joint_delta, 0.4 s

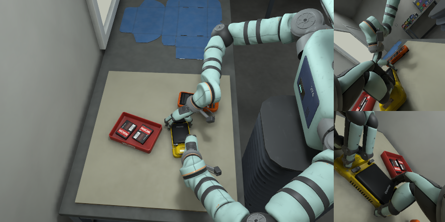R joints 67 34 -70 107 60 -98 108, 486 -16 23, 0 0 -100, 99 15 0, 68, tips 13 1 105, 17 82 106, 3 82 105. L joints 84 64 -102 108 -6 18 69, 443 80 47, 6 -39 -92, -14 91 -39, 0, tips 18 -37 68, 14 -41 105, 5 -37 62. Torso joints 242. Base. Camera 465 593 981, 7 -58 -81, -100 -7 -3

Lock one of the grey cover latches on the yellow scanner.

R500500500501499499501486t502539494i500475501m500485499 L504479500488505492507500t500500500i499499500m500500500 B500500500
